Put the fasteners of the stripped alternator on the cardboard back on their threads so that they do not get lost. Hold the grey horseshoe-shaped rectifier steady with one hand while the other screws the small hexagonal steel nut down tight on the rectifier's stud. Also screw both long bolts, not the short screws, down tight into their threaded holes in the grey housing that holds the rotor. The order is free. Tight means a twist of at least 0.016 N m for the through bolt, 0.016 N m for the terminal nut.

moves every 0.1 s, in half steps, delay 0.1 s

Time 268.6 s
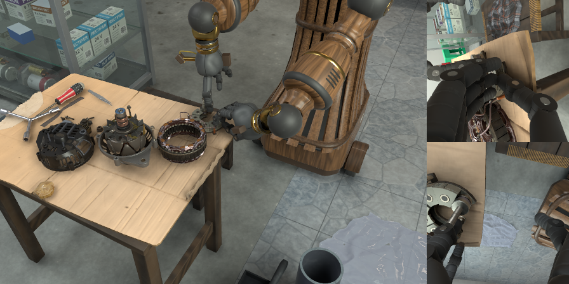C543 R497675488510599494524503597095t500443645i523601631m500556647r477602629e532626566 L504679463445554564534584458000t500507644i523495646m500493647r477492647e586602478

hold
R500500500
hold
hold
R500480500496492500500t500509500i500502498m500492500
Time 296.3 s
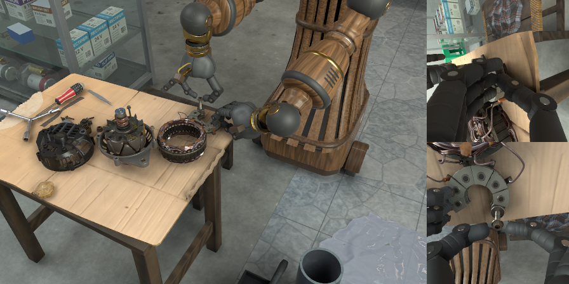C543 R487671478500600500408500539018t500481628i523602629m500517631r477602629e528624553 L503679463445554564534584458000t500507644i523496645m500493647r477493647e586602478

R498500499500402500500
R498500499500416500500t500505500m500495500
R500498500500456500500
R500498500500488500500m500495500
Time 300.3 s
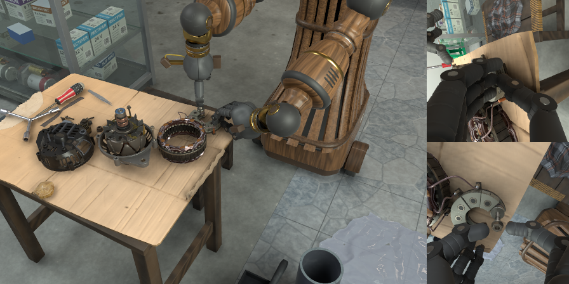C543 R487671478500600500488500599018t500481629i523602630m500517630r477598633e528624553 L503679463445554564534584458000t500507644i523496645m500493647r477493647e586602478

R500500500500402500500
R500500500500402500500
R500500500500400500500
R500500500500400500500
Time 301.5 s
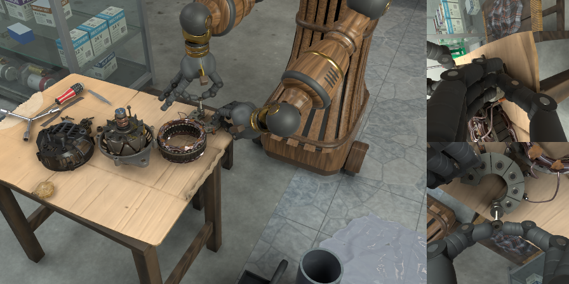C543 R487671478500600500404500473008t500486629i523603629m500511631r477601630e527624553 L503679463445554564534584458000t500507644i523496645m500493647r477493647e586602478

Rt500500499i500499501m500497498
R500502500t500502497i500495504m500495496r500497502
R500502500500516500500t500503498i500494505r500494505
R500500500500554500500t500504499i500494505m500495498r500493505
R500500500500586500500t500503499i500494505r500496503
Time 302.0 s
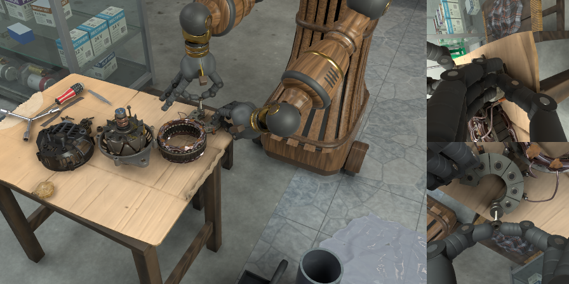C543 R486671478500600500402500478007t500486628i523599632m500510630r477597634e527624553 L503679463445554564534584458000t500507644i523496645m500493647r477493647e586602478

R500502500500598500500i500494505r500498501
R500502500500598500500i500494504
R500502500500598500500i500497502r500502499
R500502500500600500500
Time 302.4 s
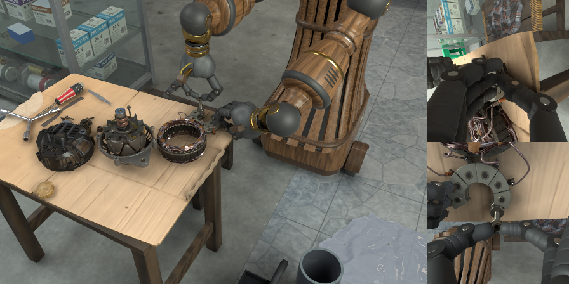C543 R487671478500600500412500547007t500486629i523592638m500510630r477588640e527624553 L503679463445554564534584458000t500507644i523496645m500493647r477493647e585602478

R500502500500600500500i500497502
R500502500500598500500
R500502500500598500500
R498502499500598500500
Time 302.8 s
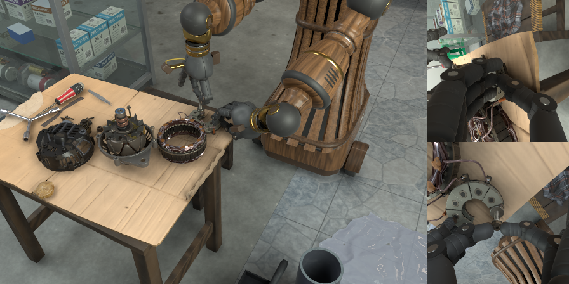C543 R487671478500600500469500595007t500486629i523589640m500510630r477590639e528624553 L503679463445554564534584458000t500507644i523496645m500493647r477493647e585602478

R498502499500582500500
R498502499500544500500
hold
hold
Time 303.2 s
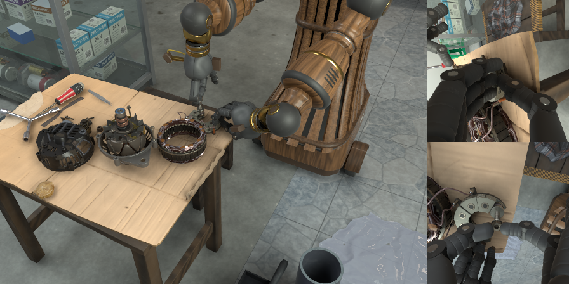C543 R487671478500600500525500597007t500486628i523588641m500510630r477590639e528624553 L503679463445554564534584458000t500507644i523496645m500493647r477493647e585602478

Rm500496498r500501499
Rt500501499m500498499
Rt500499500m500501500r500501500 Lr500504499
Rt500498500m500502500r500502499 Lt500499499m500503499r500503499
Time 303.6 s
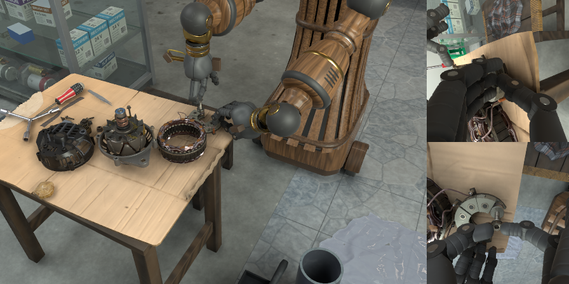C543 R487671478500600500526500597007t500486628i523588641m500511630r477588641e528624553 L503679463445554564534584458000t500507644i523496645m500493647r477493647e585602478

Rt500496500m500503500 Lt500499500i500499501
Rt500495500m500504500
Rt500497500m500504500 Lt500499500
Ri500507495m500504500r500505496
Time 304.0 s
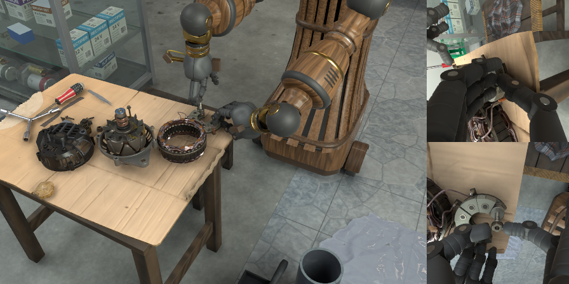C543 R487671478500600500525500597014t500482628i523588641m500514630r477590639e528624553 L503679463445554564534584458000t500508644i523495646m500493647r477492647e585602478

Ri500509493r500508494
Rt500499501i500510493r500508494
R500500500500498500500i500509493r500508494
R500500500500466500500i500506495
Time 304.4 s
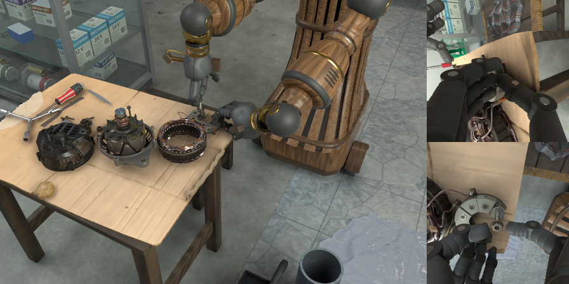C543 R487671478500600500525500597018t500481629i523597634m500517630r477598633e528624553 L503679463445554564534584458000t500508644i523495646m500493647r477492647e586602478

R500500500500426500500i500504497r500504497
R500498500500406500500
R500498500500402500500
R500500500500402500500i500501499
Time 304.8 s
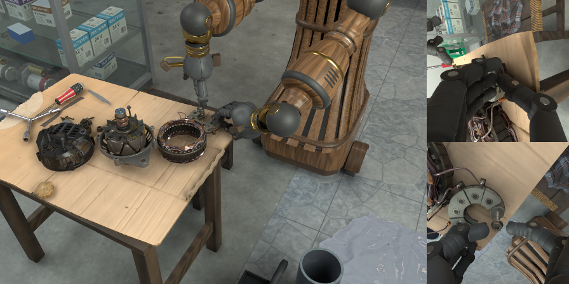C543 R487671478500600500469500595019t500481629i523602630m500517630r477602630e528624553 L503679463445554564534584458000t500508644i523495646m500493647r477492647e586602478

R500500500500402500500
R500500500500402500500
R500500500500402500500
R500500500500402500500
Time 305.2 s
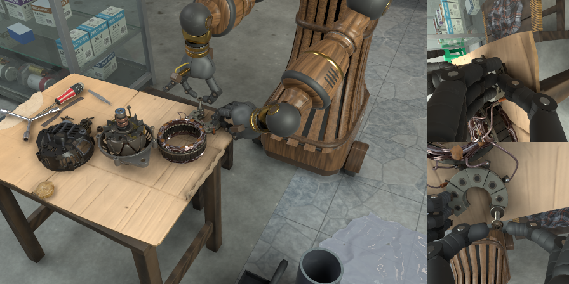C543 R487671478500600500412500548019t500481629i523601630m500517630r477602629e527624553 L503679463445554564534584458000t500508644i523495646m500493647r477492647e586602478

R500498500500400500500
R500498500500404500500t500503500m500498501
R498500499500436500500t500505500m500496501
R500500500500476500500t500505500m500495500
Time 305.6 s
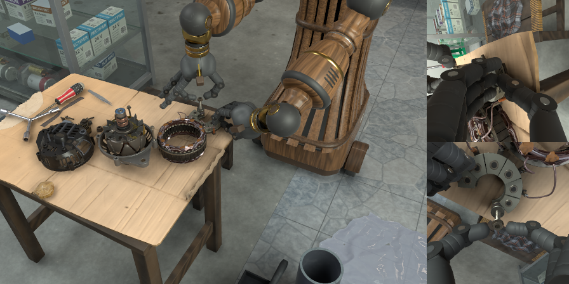C543 R487671478500600500402500478017t500482629i523601630m500516631r477602629e527624553 L503679463445554564534584458000t500508644i523495646m500493647r477492647e586602478

R500500500t500504500m500495500
Rt500504500m500495500
Rm500495500
Rt500500499i500501499m500498498
Rt500501497i500498502m500495496r500495504
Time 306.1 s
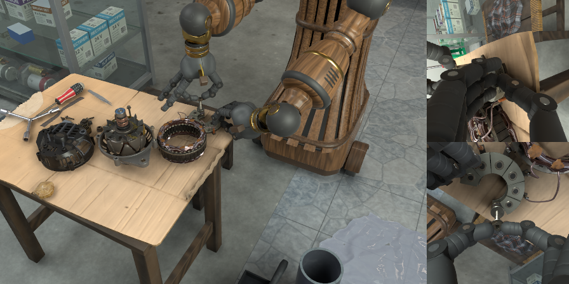C543 R487671478500600500404500474007t500486630i523601630m500511632r477602629e527624553 L503679463445554564534584458000t500508644i523495646m500493647r477492647e586602478

R500500500500502500500i500495504r500494505
R500500500500534500500t500503498i500494505m500495498r500494505
R500500500500574500500i500494505r500494505
R500500500500594500500i500494504r500494505
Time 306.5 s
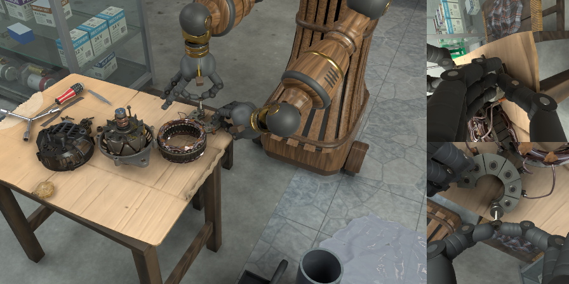C543 R486671478500600500400500493007t500486628i523596635m500510630r477596634e527624553 L503679463445554564534584458000t500508644i523495646m500493647r477492647e586602478

R500502500500598500500i500496503r500493505
R500502500500598500500t500503499i500498502r500496503
R500502500500598500500i500497502r500499501
R500502500500598500500i500499500r500499500
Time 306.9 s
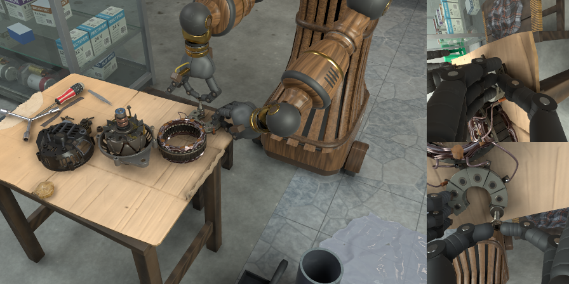C543 R487671478500600500422500563007t500486628i523592638m500510630r477590639e527624553 L503679463445554564534584458000t500508644i523495646m500493647r477492647e585602478

R500502500500598500500r500500499
R500502500500600500500
R498502499500600500500
R498502499500596500500
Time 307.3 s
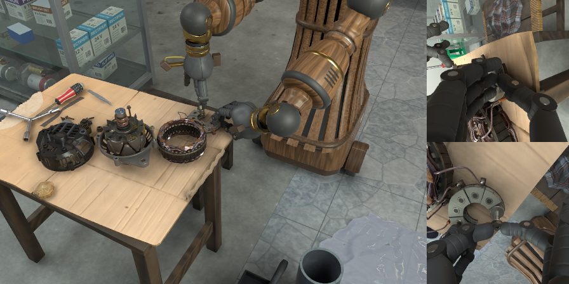C543 R487671478500600499487501599007t500486628i523586642m500510630r477586642e528624553 L503679463445554564534584458000t500508644i523495646m500493647r477492647e585602478

R500502500500564500500
R500502500500524500500
hold
hold
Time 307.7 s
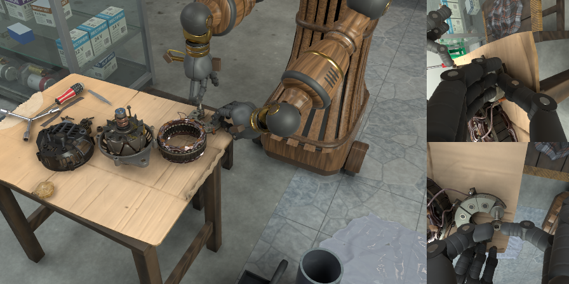C543 R487671478500600499526501597007t500486628i523586642m500511630r477586642e528624553 L503679463445554564534584458000t500508644i523495646m500493647r477492647e585602478

Rt500502500i500503498m500497499r500503498
Rt500501500i500501500m500499500r500501500
Rt500499500m500501500
Rt500497500m500503500
Rt500495500m500504500
Rt500495500i500499501m500505500r500499501
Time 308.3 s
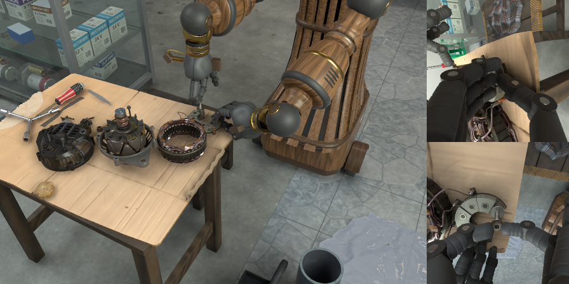C543 R487671478500600499526501597008t500485628i523587642m500512630r477586642e528624553 L503679463445554564534584458000t500508644i523495646m500493647r477492647e585602478

Rt500497500i500506496m500504500r500506496
Ri500509493r500509494
Ri500510493r500510493
Ri500506495m500501500r500506496
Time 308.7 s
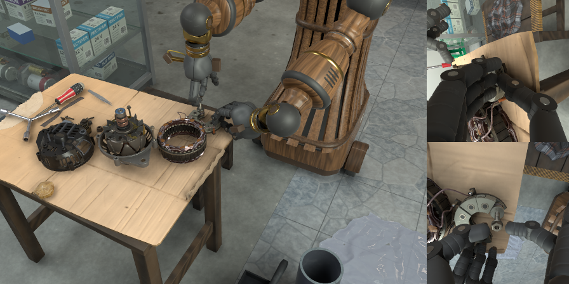C543 R487672478500600499525501597017t500481628i523590639m500516630r477591639e528624553 L503679463445554564534584458000t500508644i523495646m500493647r477492647e585602478

R500494500i500511491r500505496
R500484500r500505496
R500478500r500506495
R500474500
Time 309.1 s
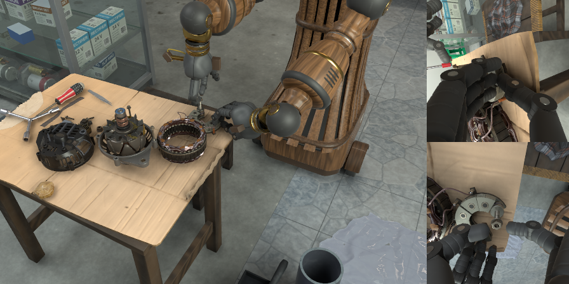C543 R487670478500600499525501597019t500481628i523599632m500517630r477598633e528624553 L503679463445554564534584458000t500508644i523495646m500493647r477492647e585602478

R500478500i500501499
R500488500
hold
hold
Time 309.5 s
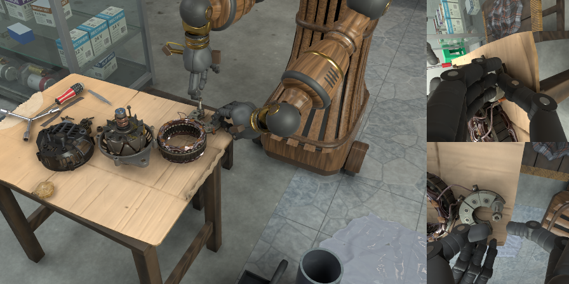C543 R487666478500600499525501597019t500481628i523602630m500517630r477602630e528624552 L503679463445554564534584458000t500508644i523495646m500493647r477492647e585602478

hold
Rt500496505i500498502m500505505r500498502
Rt500482515i500489508m500520514r500490508
Rt500460518i500481513m500540517r500484512
Rt500452511i500478513m500543510r500477513
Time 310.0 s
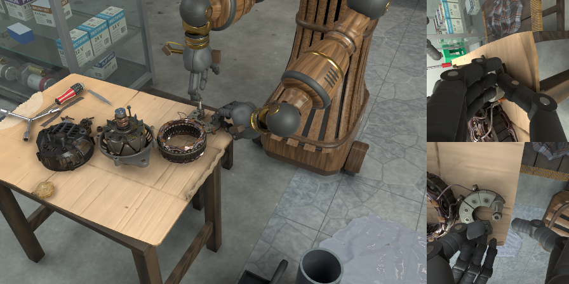C543 R487666478500600499525501597041t500471639i523596635m500530641r477596635e528624552 L503679463445554564534584458000t500508644i523495646m500493647r477492647e585602478

Rt500462503i500482510m500535502r500483509
Rt500478498i500489505r500488505
Rt500489497m500509498
Rm500503499
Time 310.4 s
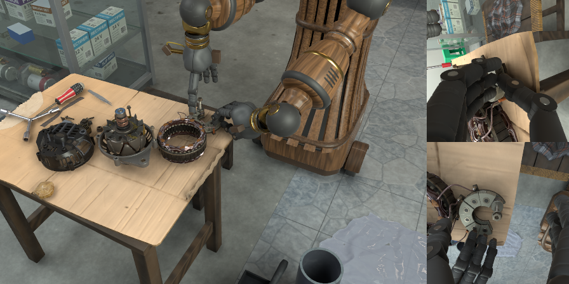C543 R487666478500600499525501597126t500427646i523575646m500572647r477576646e528624552 L503679463445554564534584458000t500508644i523495646m500493647r477492647e585602478

Rt500501499i500497500m500498499r500496500
Rt500510499i500489500m500489500r500488500
Rt500512500i500488500m500488500r500487500
Rt500510500i500489500m500488500r500488500
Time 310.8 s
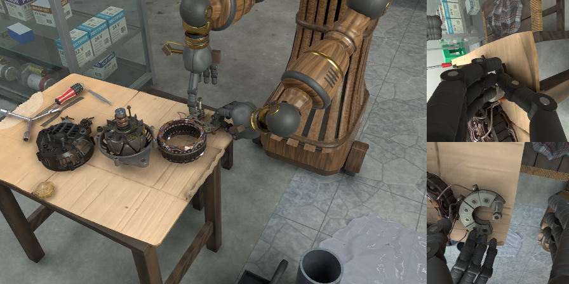C543 R487666478500600499525501597116t500432645i523566647m500566647r477566647e528624552 L503679463445554564534584458000t500508644i523495646m500493647r477492647e585602478

Rt500508500i500489500m500489500r500488500
Ri500488500m500488500r500488500
Rt500506500i500489500m500488500r500488500
Rt500506499i500489500m500488500r500488500
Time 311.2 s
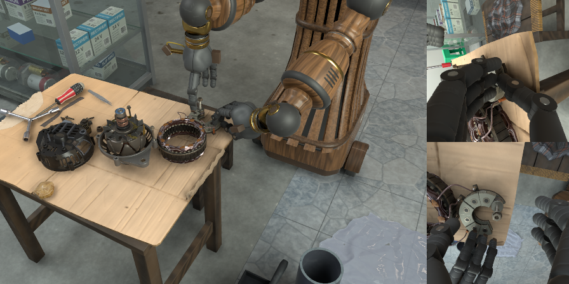C543 R487666478500600499525501597093t500441646i523552647m500551647r477551647e528624552 L503679463445554564534584458000t500508644i523495646m500493647r477492647e585602478

Rt500508499i500488500m500488500r500488500
Rt500509500i500488500m500488500r500488500
Rt500510500i500488500m500488500r500488500
Rt500511500i500488500m500488500r500488500
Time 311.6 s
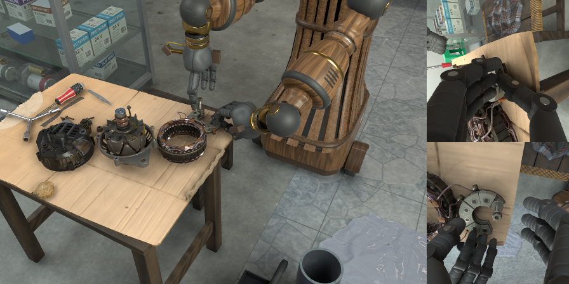C543 R487666478500600499525501597070t500449645i523538647m500537647r477537647e528624552 L503679463445554564534584458000t500508644i523495646m500493647r477492647e585602478

Rt500511500i500488500m500488500r500488500
Rt500510500i500488500m500488500r500488500
Rt500512500i500488500m500493500r500490500
Rt500512500i500494500m500495500r500495500
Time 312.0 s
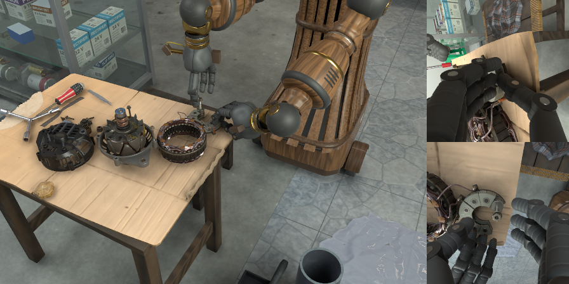C543 R487666478500600499525501597044t500461645i523524647m500523647r477523647e528624552 L503679463445554564534584458000t500508644i523495646m500493647r477492647e585602478

Rt500512500i500495500m500496500r500496500
Rt500513500r500498500
Rt500502500
Rt500504498i500497499m500497499r500497499
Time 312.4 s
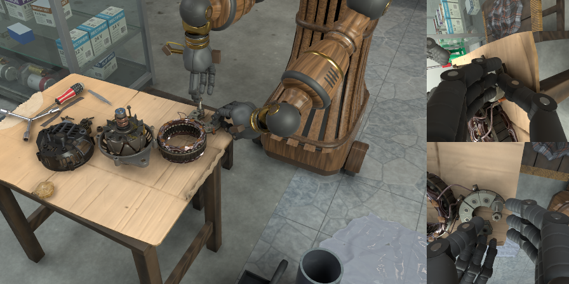C543 R487666478500600499525501597026t500475645i523518647m500518647r477518647e528624552 L503679463445554564534584458000t500508644i523495646m500493647r477492647e585602478

Rt500506500i500500499m500499500r500499500
Rt500504499i500499499m500499499
Rt500505499i500498500m500498500r500498500
Rt500500501i500501500m500501500r500501500
R500500500500498500500t500502500i500500501m500499500r500499500
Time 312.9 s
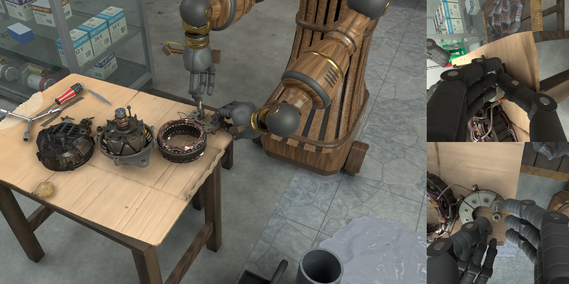C543 R487666478500600499525501597019t500479644i523516646m500516646r477516646e528624552 L503679463445554564534584458000t500508644i523495646m500493647r477492647e585602478

R500500500500466500500t500500501i500502500m500501500r500502500
R500500500502426501500t500501500i500501500r500501500
R498500499502406501500t500501500
R498500499500402500500
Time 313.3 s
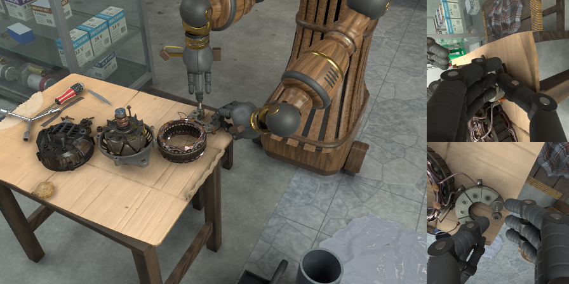C543 R487666478499600500488500599019t500480645i523517646m500517646r477517646e528624552 L503679463445554564534584458000t500508644i523495646m500493647r477492647e585602478

R500500500500402500500
R500498500500402500500
R500498500500402500500
R500500500500402500500
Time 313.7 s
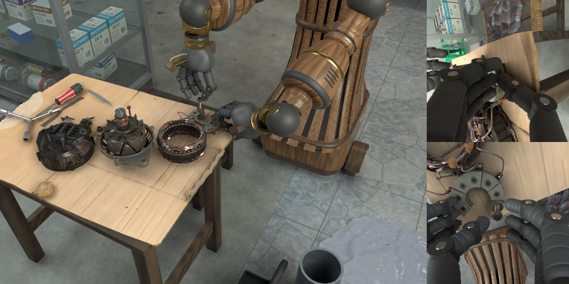C543 R486666478500600500423500564019t500480645i523517646m500517646r477517646e528624552 L503679463445554564534584458000t500508644i523495646m500493647r477492647e586602478

R500500500500402500500
R500500500500402500500
R500500500500402500500
R500500500500402500500
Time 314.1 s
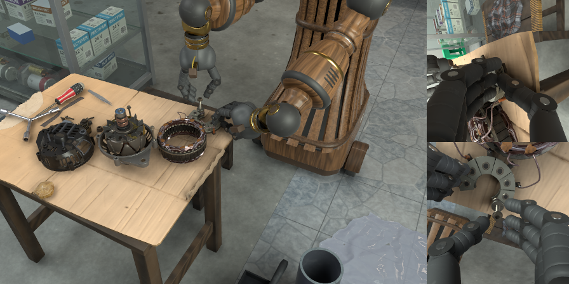C543 R486666478500600500400500494019t500480645i523517646m500517646r477517646e527624552 L503679463445554564534584458000t500508644i523495646m500493647r477492647e586602478

R500500500500402500500
R500498500500400500500
R500498500500400500500
R500500500500404500500
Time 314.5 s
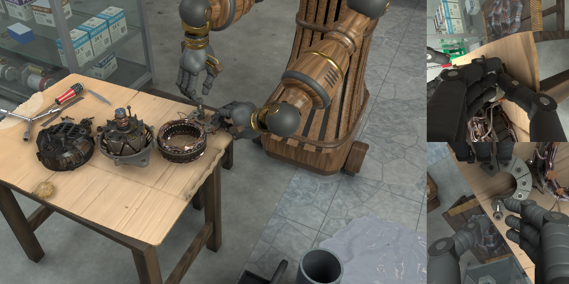C543 R487666478500600500432500426019t500480645i523517646m500517646r477517646e527624552 L503679463445554564534584458000t500508644i523495646m500493647r477492647e586602478

R500500500500432500500
R500500500500472500500
hold
hold
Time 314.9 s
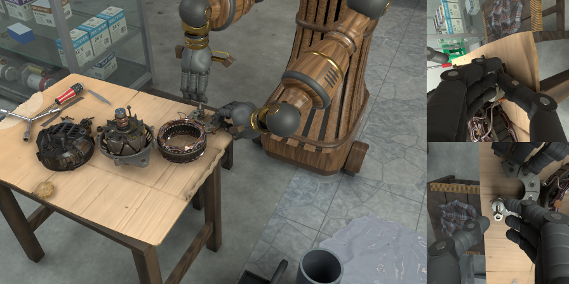C543 R487666478500600500467500406019t500480645i523517646m500517646r477517646e527624552 L503679463445554564534584458000t500508644i523495646m500493647r477492647e586602478

R500502500500458500500
R500504500500416500500
R498504499500404500500
R498504499499402502500
